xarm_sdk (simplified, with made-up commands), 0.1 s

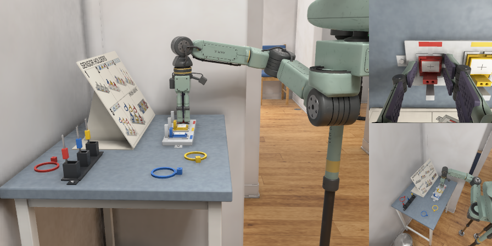R 555 -392 42, -1 0 -100, 32 95 0, 46. Base. Camera 869 892 369, -23 -94 -26, -97 24 -2
arm.set_servo_cartesian([554.9, -392.1, 41.8, 180.0, -0.5, 161.5])
arm.set_gripper_position(328)
base.move(0.0, 0.0, 0.0)

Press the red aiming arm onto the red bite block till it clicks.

arm.set_servo_cartesian([554.9, -392.0, 57.8, 180.0, -0.6, 161.5])
